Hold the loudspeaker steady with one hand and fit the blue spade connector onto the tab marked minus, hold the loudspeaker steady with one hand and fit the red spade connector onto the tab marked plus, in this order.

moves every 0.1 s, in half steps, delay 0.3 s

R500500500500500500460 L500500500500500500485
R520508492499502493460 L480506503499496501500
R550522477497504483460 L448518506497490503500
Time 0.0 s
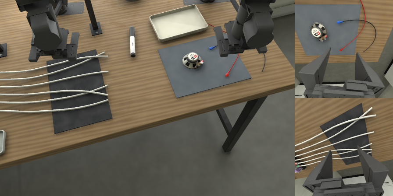C559 R426656382500600503600500507075 L555658388499600501600500507075

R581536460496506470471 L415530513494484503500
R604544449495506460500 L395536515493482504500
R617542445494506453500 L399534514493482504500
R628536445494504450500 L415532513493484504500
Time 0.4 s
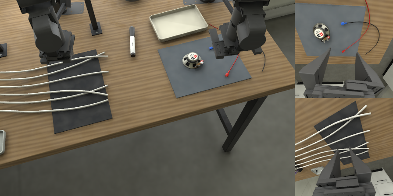C559 R432658380507600502600492505020 L549661388499600501599501511074

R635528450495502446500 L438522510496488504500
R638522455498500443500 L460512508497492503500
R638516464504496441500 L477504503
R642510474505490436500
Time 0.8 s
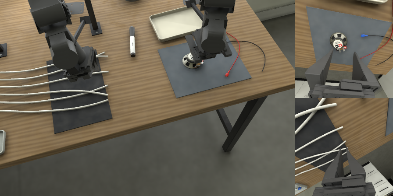C559 R454665370538593498593462503015 L531669391497600497597504523060

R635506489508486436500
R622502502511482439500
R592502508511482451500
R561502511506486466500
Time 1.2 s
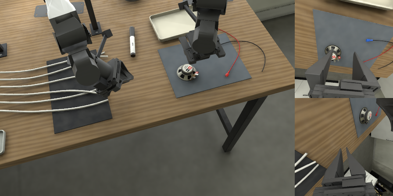C559 R480667364572570502569428505015 L528670391496600497597505525060

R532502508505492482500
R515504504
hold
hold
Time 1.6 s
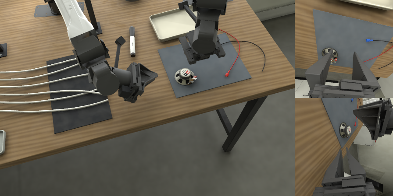C559 R496666365588546513545411507015 L528670391496600497597505525060

L490502481500494500500
L481506460503488500500
L471506442503482500500
L467506437501482499500
L468506444501484499500
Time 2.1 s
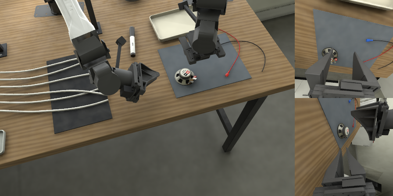C559 R496666365589544513544410507015 L527670391496600497596504526060

L472506457503486500500
L482506473503490500500
L489506483
hold
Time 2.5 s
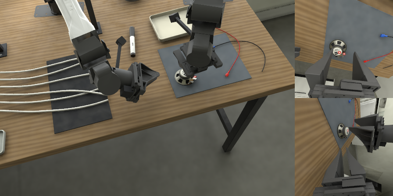C559 R496666365589544513544410507015 L522671379497600496593505537060

hold
hold
L496526501503498500500
L494544500
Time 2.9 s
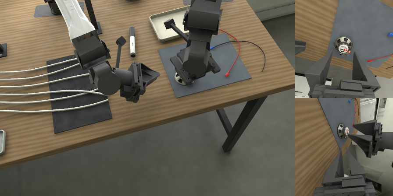C559 R496666365589544513544410507015 L520671375496600496591505541060

L494548503
L497540506
L499530504
L499524504
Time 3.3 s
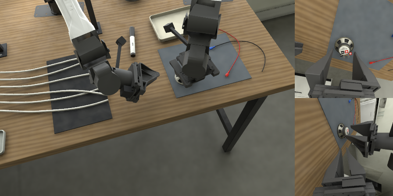C559 R496666365589544513544410507015 L519675374496600496591505541060

hold
L497514506
hold
L499512504503500500460
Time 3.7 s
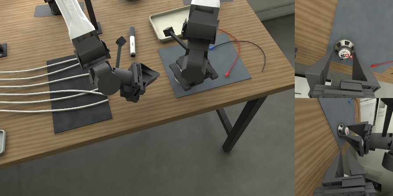C559 R496666365589544513544410507015 L519678374496600496591505541060

L497512503503500500460
L497512503503500500460
L497510503503500500461
hold
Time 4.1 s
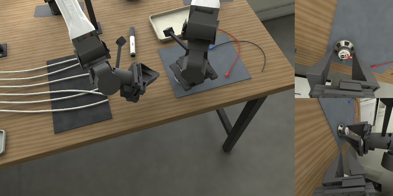C559 R496666365589544513544410507015 L519679374496600496591505541046

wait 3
L500490506501486501500
L503472509500470503500
L500470514500454503500
L496472515497442503500
L491476517496434504500
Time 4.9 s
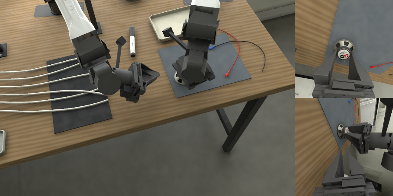C559 R496666365589544513544410507015 L520678375497600497588504546038

L488480520496432504500
L488488522499436504500
L488494520499442504500
L490502515499456504500
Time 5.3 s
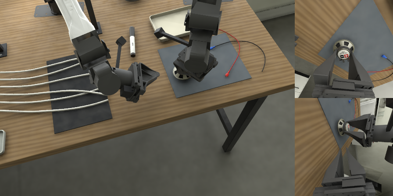C559 R496666365589544513544410507015 L518676379497600497564505576038

L493506510497470503500
L494512506499484501500
L496514504501494501513
L496514504
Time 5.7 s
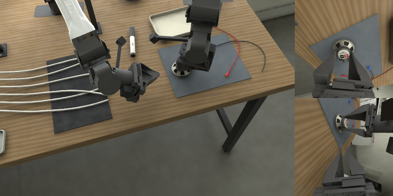C559 R496666365589544513544410507015 L517677383496600497533504594038

hold
hold
L497500500
L504466496499496501500
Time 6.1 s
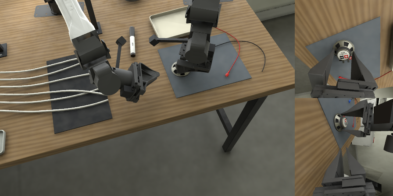C559 R496666365589544513544410507015 L517679383496600497529504596051

L516432496496492504500
L542430503496478513500
R507512507 L573454518495460521471
R518524519503494500500 L597480540497446528500
R533536534504490501500 L604494561498438533500
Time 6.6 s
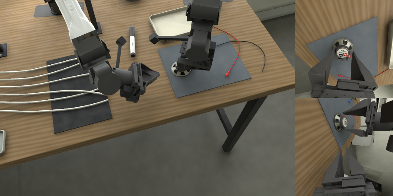C559 R496666365589544513544410507015 L518675384496600498528503596051

R545544549504488501500 L591504571498438535500
R549544556501486501500 L574514573495440535500
R543540550501488501500 L554520564494448528500
R535536542503490503500 L537522550494458523500
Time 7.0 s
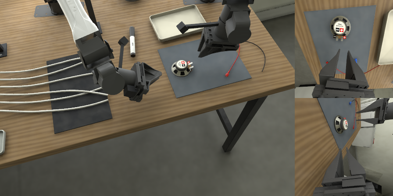C559 R499668368588544516543410507015 L536669390481598492494507600022

R522530529503494503500 L522514531493472515500
R514526520 L512508519496484510500
R508520511 L506502509
hold
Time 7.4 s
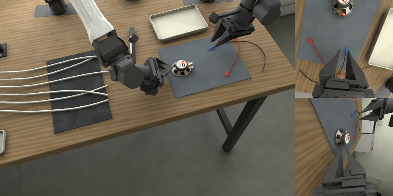C559 R507673377587544523542410511015 L548673403467593481459505591022

hold
L501498499497496500500
hold
hold
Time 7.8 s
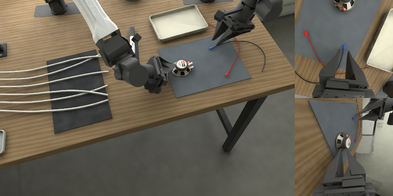C559 R509674379587544524542410512015 L550675405465591478454504588022

R507512507509492497500 L490516498500502503500
R513508510513488493500 L482530498503504503500
R515508510510490493500 L483534500504502504500
R515506507 L489526500
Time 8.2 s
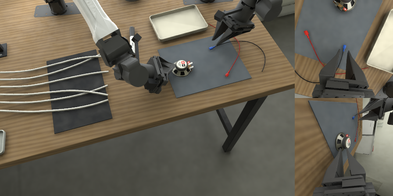C559 R509674379587544524542410512015 L550675405465591477453504588022

R514504503 L494520503503500500500
R511506503 L497516506503500500477
R507512504501500501500 L498514507
R504522507503500503500
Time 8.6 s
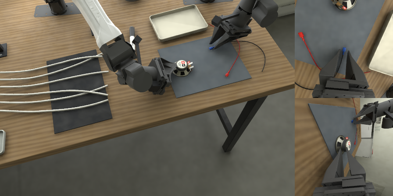C559 R511675380587539531539408509015 L548679405464591478454503589022

R500542508503500509500
R498560510504502513500
R498560510505502514500
hold
